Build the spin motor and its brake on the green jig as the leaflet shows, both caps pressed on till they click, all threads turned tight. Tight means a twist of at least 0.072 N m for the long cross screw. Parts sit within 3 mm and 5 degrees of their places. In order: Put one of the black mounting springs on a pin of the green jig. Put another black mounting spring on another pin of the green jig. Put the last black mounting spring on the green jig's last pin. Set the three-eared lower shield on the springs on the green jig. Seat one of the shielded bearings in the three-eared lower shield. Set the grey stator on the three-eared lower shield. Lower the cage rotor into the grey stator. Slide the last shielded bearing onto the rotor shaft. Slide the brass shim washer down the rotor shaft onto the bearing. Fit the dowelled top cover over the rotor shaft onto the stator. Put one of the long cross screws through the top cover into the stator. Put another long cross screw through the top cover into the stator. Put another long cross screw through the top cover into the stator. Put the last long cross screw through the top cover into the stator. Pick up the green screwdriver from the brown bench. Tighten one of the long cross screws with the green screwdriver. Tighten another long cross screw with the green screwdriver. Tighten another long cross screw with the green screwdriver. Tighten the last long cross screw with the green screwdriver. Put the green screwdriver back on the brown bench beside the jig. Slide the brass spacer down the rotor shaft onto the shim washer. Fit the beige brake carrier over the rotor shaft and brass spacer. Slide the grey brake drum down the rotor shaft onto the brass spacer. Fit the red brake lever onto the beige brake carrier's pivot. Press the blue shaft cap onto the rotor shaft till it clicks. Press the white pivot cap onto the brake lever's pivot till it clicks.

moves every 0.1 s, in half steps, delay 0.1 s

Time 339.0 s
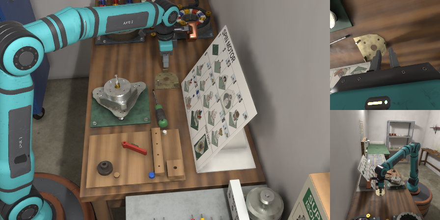C546 R498737541500600500492500600021

R499548498
R499548498
R499538498
R499522498
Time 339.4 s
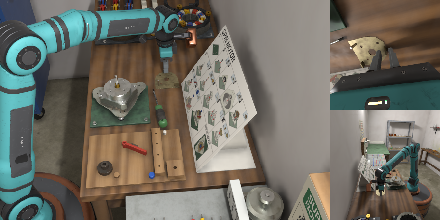C546 R498745541500600500492500600021

hold
hold
hold
R499496498501500502478
hold
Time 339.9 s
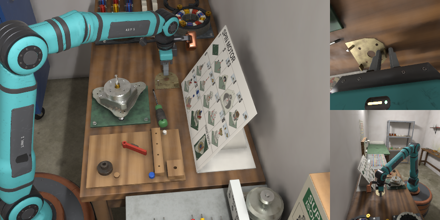C546 R498747541500600500492500600021

R499498498
hold
hold
R499498498500500500500
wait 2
R497480497
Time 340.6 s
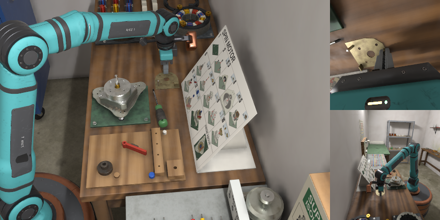C546 R498747541500600500492500600003

R493460494
R479426483
R462402469
R443392455
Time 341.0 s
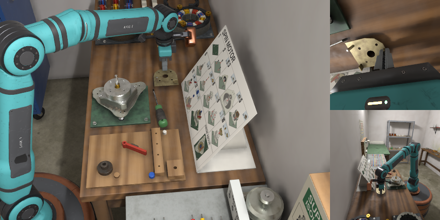C546 R496740540500600500492500600003

R431392448
R424398442
R421402441
R420402439
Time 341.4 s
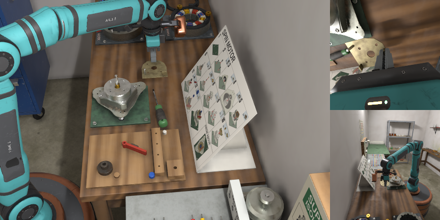C546 R485723531500600500492500600003

R420402439
R420402439
R420402439
R420404439
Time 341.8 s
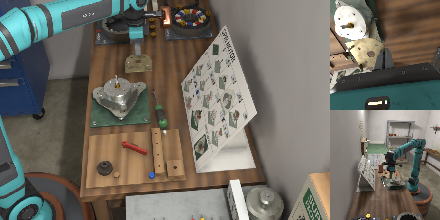C546 R471707521500600500492500600003

R420410439
R424448442
R431496448
R451548465
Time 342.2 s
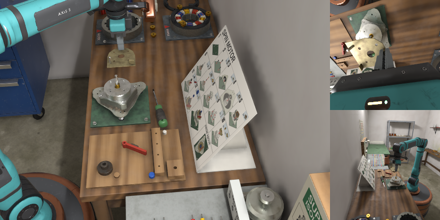C546 R458694511500600500492500600003

R473582479
R490600491
R496604495
R497588497
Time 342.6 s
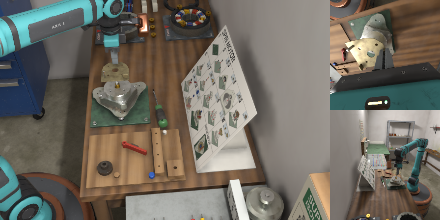C546 R454708508500600500492500600003

R497568497
R497540497
R499520498
R499508498
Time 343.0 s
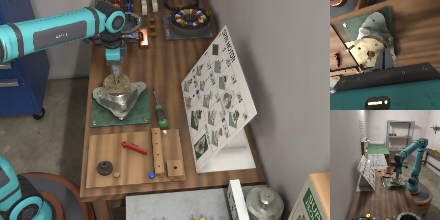C546 R454720507500600500492500600003

hold
hold
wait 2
R499500498499502498500
R499504498
